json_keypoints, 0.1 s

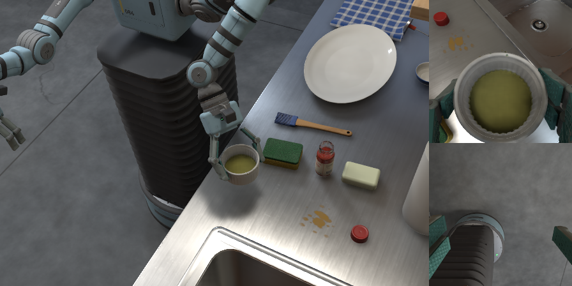R 553 -212 16, 0 0 -100, 0 -100 0, 120. L 410 489 112, 39 59 -71, 83 -55 0, 87. Camera 984 843 1027, -51 -38 -77, -49 87 -10
{"right": {"points": [552.7, -211.7, 136.1, 552.6, -141.8, 16.1, 552.6, -281.7, 16.1]}, "left": {"points": [363.1, 418.5, 196.9, 454.2, 459.9, 111.8, 364.9, 518.8, 112.1]}}

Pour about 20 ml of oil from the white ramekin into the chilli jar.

{"right": {"points": [552.5, -211.9, 136.1, 552.5, -141.9, 16.1, 552.4, -281.8, 16.1]}, "left": {"points": [364.2, 417.6, 171.9, 456.5, 448.3, 87.0, 385.5, 511.9, 86.4]}}
